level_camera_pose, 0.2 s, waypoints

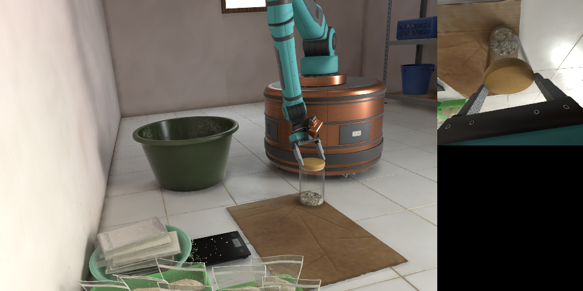R 343 460 1245, 22 87 -44, 90 0 44, 98. Camera 648, -2 28 96, 100 7 0
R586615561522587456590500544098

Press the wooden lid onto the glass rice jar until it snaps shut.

R586615561521588457590500544088
